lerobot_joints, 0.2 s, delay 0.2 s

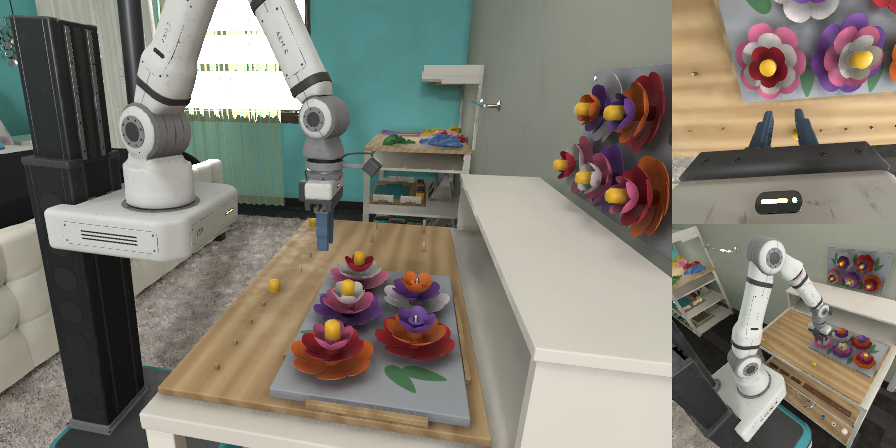R joints 17 22 127 2 28 -17, 509 -116 875, 0 0 -100, -3 -100 0, 29. Torso joints 488. Base. Camera 647 -823 1148, -16 94 -32, 99 17 1
{"j1.pos": 16.6, "j2.pos": 21.7, "j3.pos": 127.2, "j4.pos": 2.0, "j5.pos": 28.1, "j6.pos": -16.9, "grip.pos": 27, "t1.pos": 488.0, "forward.pos": 0.0, "left.pos": 0.0, "turn_left.pos": 0.0}

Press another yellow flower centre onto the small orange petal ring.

{"j1.pos": 23.1, "j2.pos": 19.7, "j3.pos": 139.4, "j4.pos": 2.4, "j5.pos": 18.5, "j6.pos": -23.7, "grip.pos": 27, "t1.pos": 487.9, "forward.pos": 0.0, "left.pos": 0.0, "turn_left.pos": 0.0}
